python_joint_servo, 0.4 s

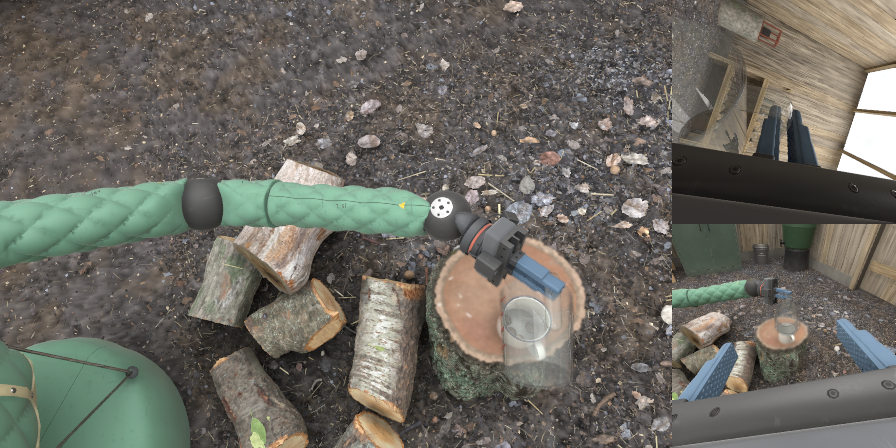R joints 39 32 17 99 92 -96 129, 785 -472 698, 47 84 -27, 88 -41 26, 110. L joints 52 14 -41 70 -58 30 26, 1030 -82 513, 45 -88 14, 12 21 97, 9. Torso joints 156. Camera 720 -227 1285, 3 43 -90, 95 -31 -11
right.servo_j([0.678, 0.562, 0.305, 1.729, 1.604, -1.672, 2.256])
right.gripper.move(0.110)
left.servo_j([0.900, 0.236, -0.721, 1.214, -1.012, 0.530, 0.449])
left.gripper.move(0.009)
torso.move(0.156)

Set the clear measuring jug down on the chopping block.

left.servo_j([0.988, 0.324, -0.855, 1.264, -1.145, 0.556, 0.453])
left.gripper.move(0.000)
